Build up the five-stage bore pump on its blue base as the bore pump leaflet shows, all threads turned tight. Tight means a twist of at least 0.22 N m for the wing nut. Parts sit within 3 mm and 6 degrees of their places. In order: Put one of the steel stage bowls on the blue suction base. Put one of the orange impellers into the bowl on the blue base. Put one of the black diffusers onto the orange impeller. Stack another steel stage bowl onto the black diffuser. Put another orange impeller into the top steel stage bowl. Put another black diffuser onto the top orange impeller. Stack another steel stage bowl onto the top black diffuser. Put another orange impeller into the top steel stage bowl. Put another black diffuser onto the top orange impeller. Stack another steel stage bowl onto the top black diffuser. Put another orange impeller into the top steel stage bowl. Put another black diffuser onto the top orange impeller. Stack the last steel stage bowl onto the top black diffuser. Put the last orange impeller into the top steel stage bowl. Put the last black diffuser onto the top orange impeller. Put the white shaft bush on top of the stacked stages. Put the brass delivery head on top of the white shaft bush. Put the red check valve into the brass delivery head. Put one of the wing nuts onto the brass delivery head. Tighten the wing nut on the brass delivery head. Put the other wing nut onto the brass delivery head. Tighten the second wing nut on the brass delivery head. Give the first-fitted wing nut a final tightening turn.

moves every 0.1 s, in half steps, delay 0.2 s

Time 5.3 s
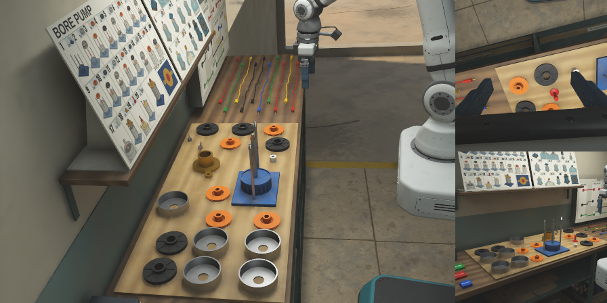C531 R548659620501600500470500405110e607551568

hold
B504500496
B512500485
B523499468
R498502504 B533499452
B540498440
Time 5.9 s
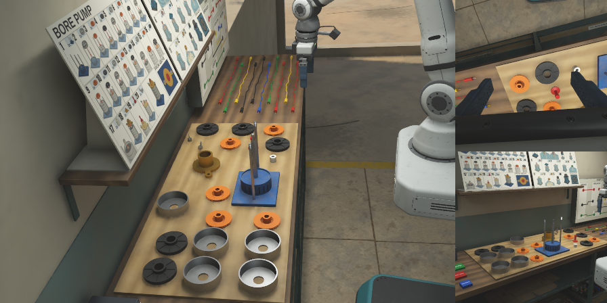C531 R546659622500600500469500405110e605551569

B542498433
B538497434
B529497442
B519496461
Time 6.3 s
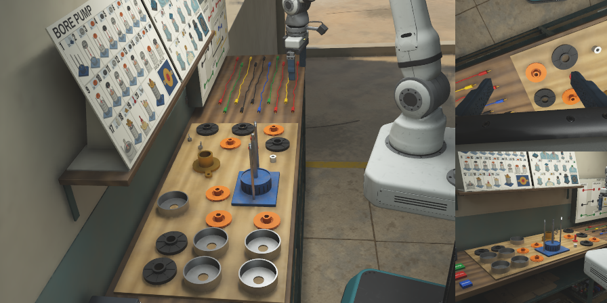C531 R541659640501600500457500410110e594551578

hold
R499500498
hold
hold
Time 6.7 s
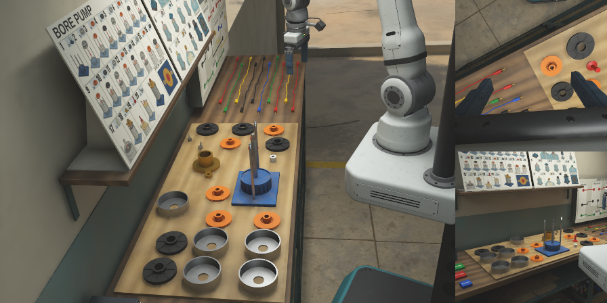C531 R543660649501600500449500414110e589551585

hold
hold
R502498499
hold
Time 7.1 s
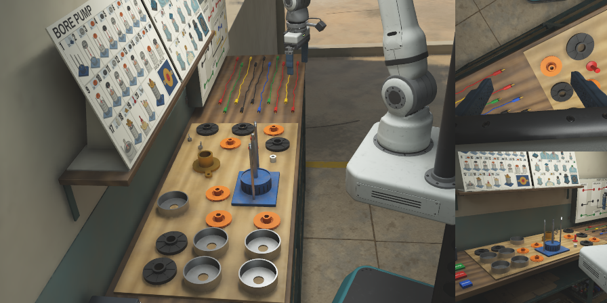C531 R543660649501600500449500414110e589551584

hold
R491490474500496500460 B500500500
R480480444500492500460
R471472418500488500460
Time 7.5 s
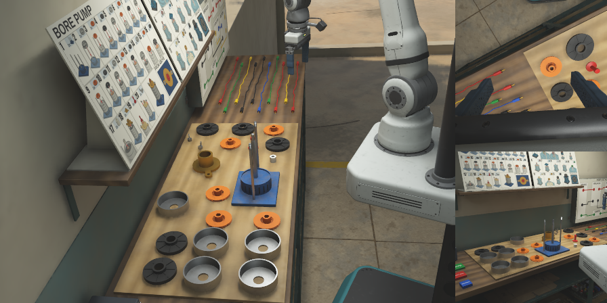C531 R543659648501600500449500414110e589551584

R463468408500484500500
R460468404500480500460
R463464398498478501460
R463464398497476500460
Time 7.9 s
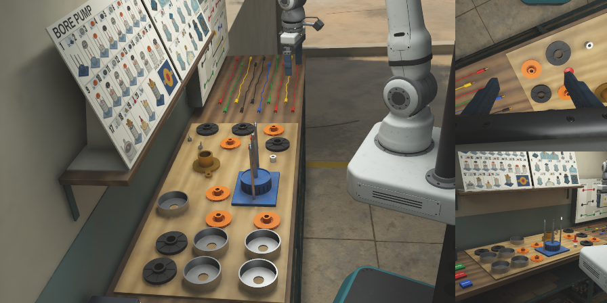C531 R537653631501600501458501409087e593549574

R461466400497476500460
R461466400498474501460
R463466398498472501467
R461466400499474498500
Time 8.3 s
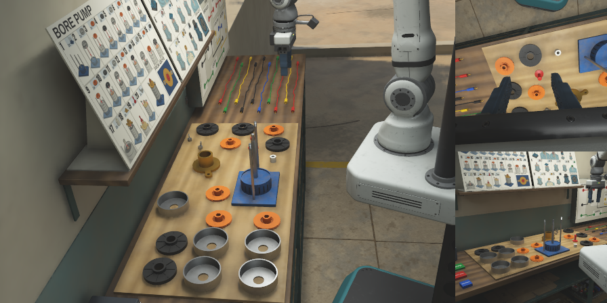C531 R528646610501600501474501403051e598547565

R459466399499474498500
R459464399498476501500
R461464400498476501500
R461466402497480500500
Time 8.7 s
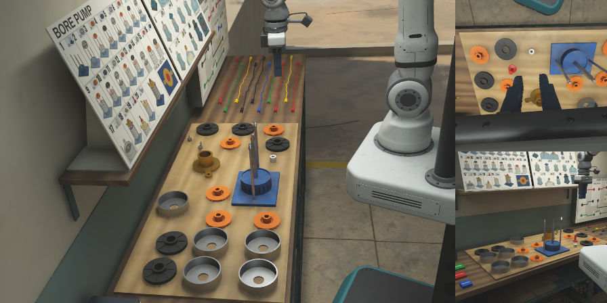C531 R520639589501600501493501400022e602547561

R461468405497482500500
R467474419497486500500
R475478438500492500500
R485488466500496500500
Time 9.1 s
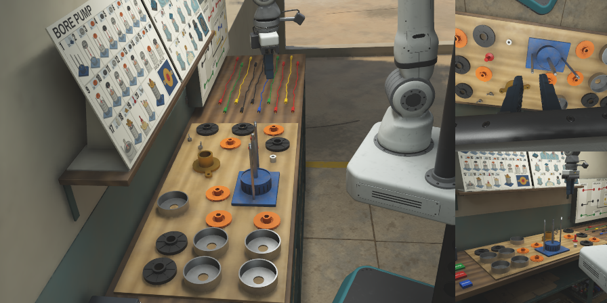C531 R512632569501600501508501400022e601547560

hold
R500500500
hold
hold
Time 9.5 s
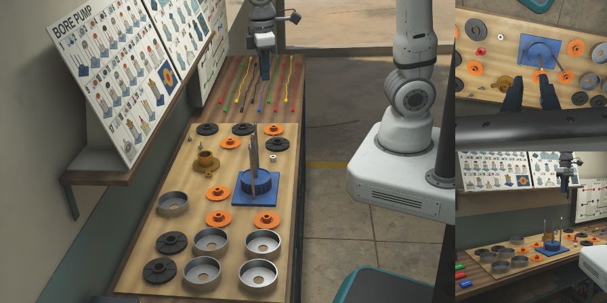C531 R510630563501600501510501401022e599547559

R500508500e500508500
R500522500e500522500
R500536500e500536500
R500548500e498542501
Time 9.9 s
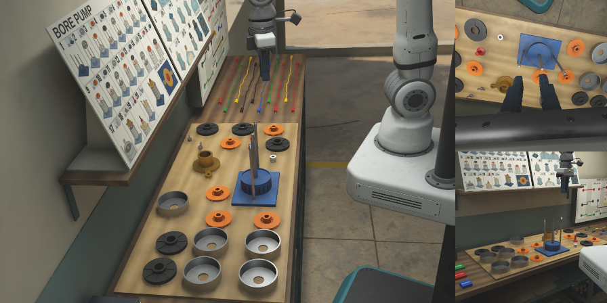C531 R510631563501600501510501401022e599547559

R500552500e497544500
R500550500e498544501
R500542500e500544500
R500542500e500544500
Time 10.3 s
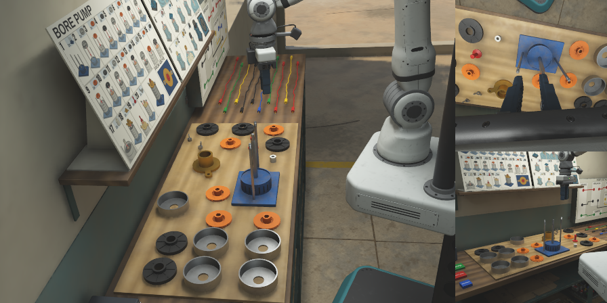C531 R510641563501600501510501401022e599555559

R500542500e500544500
R500544500e500544500
R500542500e500544500
R500538500e503544500
